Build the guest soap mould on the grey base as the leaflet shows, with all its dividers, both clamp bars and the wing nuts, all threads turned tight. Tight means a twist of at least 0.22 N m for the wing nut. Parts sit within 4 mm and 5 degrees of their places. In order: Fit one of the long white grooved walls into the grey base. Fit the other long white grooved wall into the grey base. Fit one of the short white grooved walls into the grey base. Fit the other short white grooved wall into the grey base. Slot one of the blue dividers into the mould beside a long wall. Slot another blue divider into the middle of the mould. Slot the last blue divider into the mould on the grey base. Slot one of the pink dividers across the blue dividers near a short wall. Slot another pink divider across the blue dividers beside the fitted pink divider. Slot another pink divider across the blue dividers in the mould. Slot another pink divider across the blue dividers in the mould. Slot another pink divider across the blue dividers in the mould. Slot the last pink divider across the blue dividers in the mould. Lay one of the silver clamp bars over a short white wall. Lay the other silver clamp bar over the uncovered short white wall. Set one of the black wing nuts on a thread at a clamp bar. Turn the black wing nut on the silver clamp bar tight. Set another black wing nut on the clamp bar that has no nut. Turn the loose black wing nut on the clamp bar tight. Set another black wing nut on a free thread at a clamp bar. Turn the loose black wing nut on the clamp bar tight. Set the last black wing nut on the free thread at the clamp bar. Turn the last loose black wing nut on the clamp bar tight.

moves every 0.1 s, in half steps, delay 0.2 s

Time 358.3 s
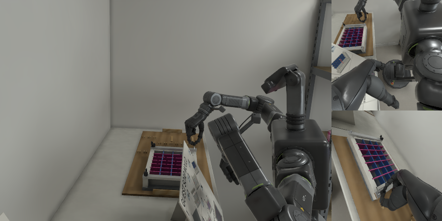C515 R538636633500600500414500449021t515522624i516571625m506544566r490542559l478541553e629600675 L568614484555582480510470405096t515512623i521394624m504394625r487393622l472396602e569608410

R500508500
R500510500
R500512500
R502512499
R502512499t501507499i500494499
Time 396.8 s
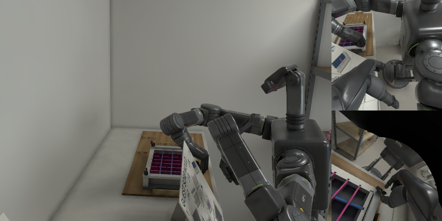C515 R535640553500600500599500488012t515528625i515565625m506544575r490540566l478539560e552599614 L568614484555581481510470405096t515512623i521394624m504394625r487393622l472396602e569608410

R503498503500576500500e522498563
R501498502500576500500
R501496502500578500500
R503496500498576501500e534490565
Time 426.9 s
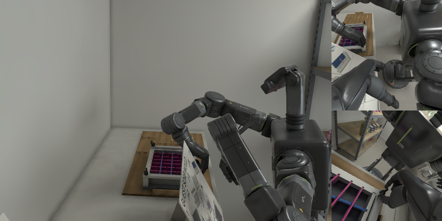C515 R535640555500600500599500489011t514528624i515565626m507544574r490540566l479539559e555586615 L568614484555581481510470405096t515512623i521394624m504394625r487393622l472396602e569608410

R501498502t501501500e488562505
Re490560501
Re490560495
R504498502500516500500e496550508
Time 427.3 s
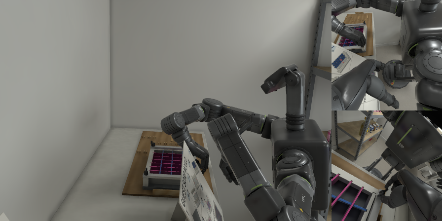C515 R535640555500600500599500489011t515529625i515565626m507544574r490540566l479539559e554594616 L568614484555581481510470405096t515512623i521394624m504394625r487393622l472396602e569608410

R504498502500544500500
R503498503500566500500t501501499
R503498503500576500500t502501499
R503498503500576500500e525500560
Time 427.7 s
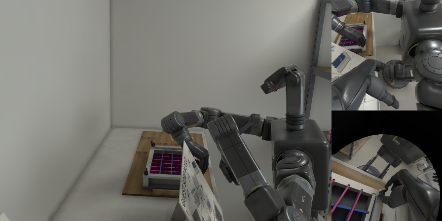C515 R535640555500600500596500471011t514528625i515565626m507544574r490540566l479539559e553603619 L568614484555581481510470405096t515512623i521394624m504394625r487393622l472396602e569608410

R503498503500578500500
R504498502498578501500e533494567
R504498502497578500500
R504498502497576500500t503502500e538484560
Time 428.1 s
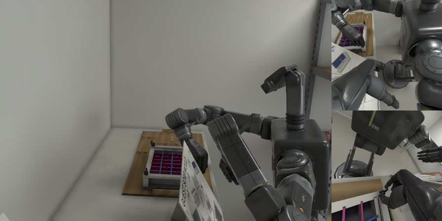C515 R535640555500600501569501427011t514528624i515565626m507544574r490540566l479539559e558604630 L568614484555581481510470405096t515512623i521394624m504394625r487393622l472396602e569608410

R504496502500576500500t504502500
R504498502500576500500
R504498502498576501500
R504498502498578501500e538460539
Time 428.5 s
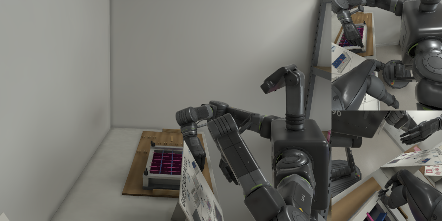C515 R535640555500600501523500403011t514529624i515565626m507544574r490540566l479539559e566601642 L568614484555581481510470405096t515512623i521394624m504394625r487393622l472396602e569608410

R507498502500578500500t504501501
R506498500500576500500
R506498500498576501500
R506498500498576501500e517438496
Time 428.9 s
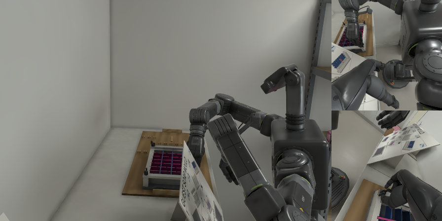C515 R535640556500600500465500406010t515529625i515565626m507544574r490540566l479539559e574592650 L568614484555581480510470405096t515512623i521394624m504394625r487393622l472396602e569608410

R506498500500578500500
R503498500500578500500
R503498500500578500500
R503500500501578502500t503500499
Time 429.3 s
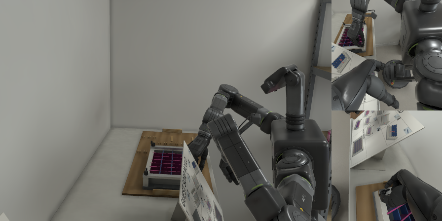C515 R535640556501600500427500431010t515529625i515565626m507544574r490540566l479539559e576583648 L568614484555581480510470405096t515512623i521394624m504394625r487393622l472396602e569608410

R503498500501576502500
R503498500501576502500e472460430
R503498500500576500500
R503498500503562500500
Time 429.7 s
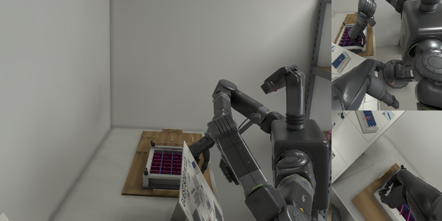C515 R535640556500600499403500476011t516529624i515565626m507544574r490540566l479539559e572577641 L568614484555581480510470405096t515512623i521394624m504394625r487393622l472396602e569608410

R503498500503536500500
R501498502t502500500
hold
hold
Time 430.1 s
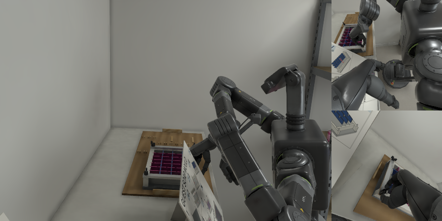C515 R536640555500600500401500511011t516529624i515565626m507544574r490540566l479539559e567571630 L568614484555581481510470405096t515512623i521394624m504394625r487393622l472396602e569608410

hold
Rt500500501
hold
Rt500501500
R501498502500494500500
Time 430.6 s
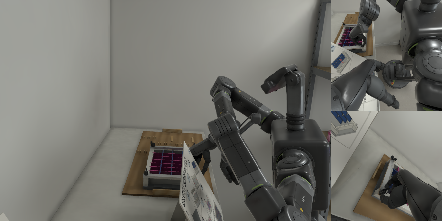C515 R535640555500600500401500511012t516528625i515565626m507544574r490540566l479539559e567571629 L568614484555582481510470405096t515512623i521394624m504394625r487393622l472396602e569608410

R501498502500464500500
R501498502500434500500e523526562
R501498504498424501500t500501500
R501498504498436501500t499500500
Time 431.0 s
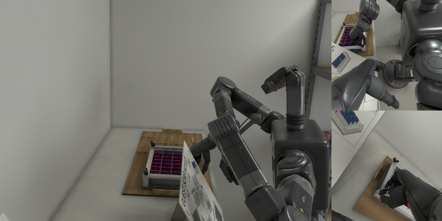C515 R535640555500600500400500496011t516529624i515565626m507544574r490540566l479539559e568572631 L568614484555581481510470405096t515512623i521394624m504394625r487393622l472396602e569608410

R501490502498460501500
R503480500e513494512
R503470500499496498500e513482502
R501470502499494498500
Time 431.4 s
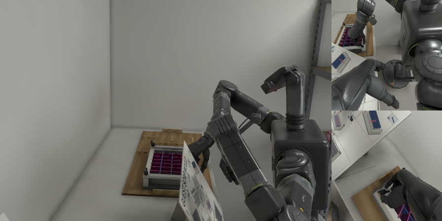C515 R535639555500600500408500460010t515529624i515565626m507544574r490540566l479539559e573578642 L568614484555582480510470405096t515512623i521394624m504394625r487393622l472396602e569608410

R501480502500466500500
R501490504500434500500
R501498504500414500500
R500498503498410501500
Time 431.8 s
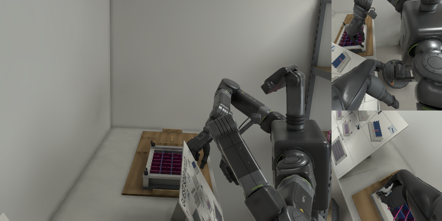C515 R536635555500600500415500447011t515529624i515565626m507544574r490540566l479539559e575576644 L568614484555581481510470405096t515512623i521394624m504394625r487393622l472396602e569608410

R500500500498408501500e478590511
R500500500500404500500e461616494
R501500502500396500500
R501500502500390500500
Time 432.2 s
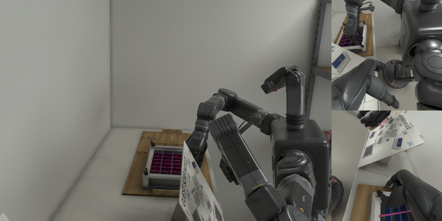C515 R535635555500600500461500408011t515529624i515565626m507544574r490540566l479539559e575588650 L568614484554582481510470405096t515512623i521394624m504394625r487393622l472396602e569608410

R501498502500386500500
R501500502500384500500
R501498502500382500500e448512413
R501498502501384502500
